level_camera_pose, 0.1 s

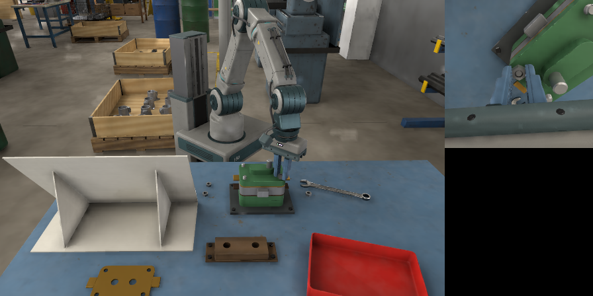R 162 514 726, 0 100 0, -77 0 63, 16. Base. Camera 635, -1 51 86, 100 1 0
R541629432500600500423500563016 B500500500

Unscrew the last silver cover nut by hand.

R541629432500600500401500517000
